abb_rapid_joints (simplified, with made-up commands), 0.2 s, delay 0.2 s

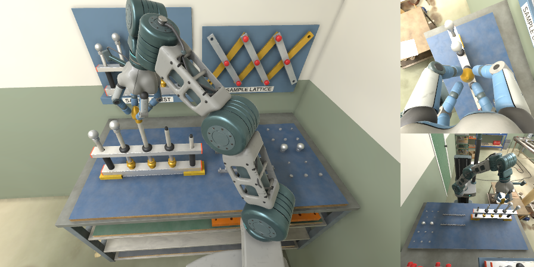R joints 12 -66 23 40 31 99 91, 499 325 356, 13 32 -94, 41 -88 -24, 35, tips 0 -26 157, 28 0 157, 0 28 156, -26 0 157. Torso joints 585. Base. Head -4 43. Camera 23 158 683, 73 -5 -68, -6 -100 0
MoveAbsJ [11.8,-66.4,23.1,39.8,31.1,98.7,91.3], v10, fine, tool0;
g_MoveTo 35.2;
Set_thumb [0.0,-26.3,156.8];
Set_index [28.2,0.0,157.3];
Set_middle [0.0,27.8,156.4];
Set_ring [-26.1,0.0,157.5];
Set_torso [585.1];
Set_base [0.0,0.0,0.0];
Set_head [-3.7,42.9];

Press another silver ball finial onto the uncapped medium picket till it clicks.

MoveAbsJ [7.1,-56.6,17.2,41.2,22.0,102.7,98.7], v200, fine, tool0;
g_MoveTo 47.7;
Set_thumb [0.0,-33.3,157.0];
Set_index [33.1,0.0,157.3];
Set_middle [0.0,33.8,157.4];
Set_ring [-33.3,0.0,156.7];
